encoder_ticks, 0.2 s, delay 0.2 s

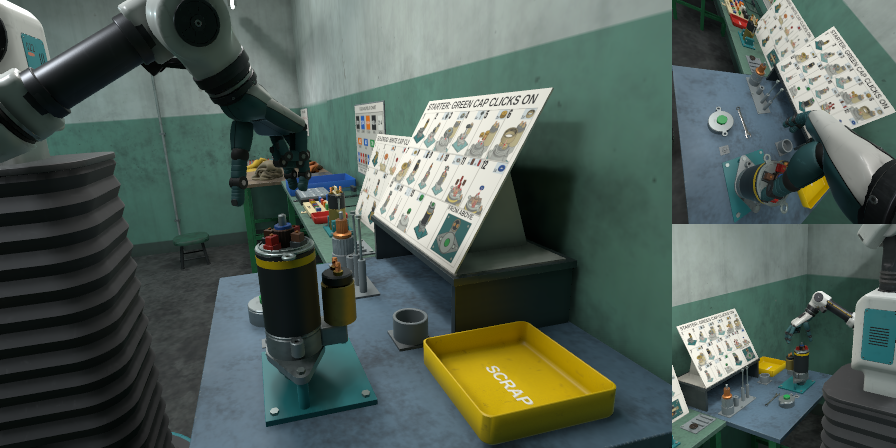R joints 22 51 101 74 -87 -29, 476 -395 271, 0 0 -100, 73 68 -1, 96, tips 15 -10 124, 24 104 124, 6 104 125, -10 40 66, -22 39 60. Torso joints 446. Base. Camera 460 -960 361, 17 95 -25, 98 -20 -7
2302,2624,3196,2889,1055,1717,96,15,-10,124,24,104,124,6,104,125,-10,40,66,-22,39,60,446,0,0,2048

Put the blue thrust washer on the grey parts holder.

2411,2618,3028,2935,962,1523,96,15,-11,123,24,104,124,6,105,125,-10,40,66,-21,39,60,446,0,0,2048
